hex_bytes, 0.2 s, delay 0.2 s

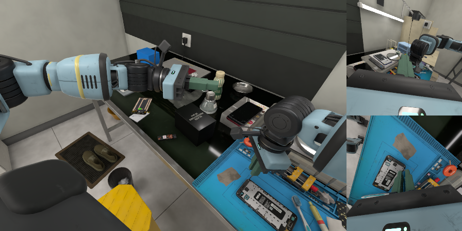R 237 431 254, -1 100 1, 3 -1 100, 7. L 104 220 367, 97 0 -23, -23 -1 -97, 0. Base. Camera 507, 0 66 75, 100 0 0

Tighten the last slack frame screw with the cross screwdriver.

8007F48037FC8032A1F4F800800800800800800FEE800800800
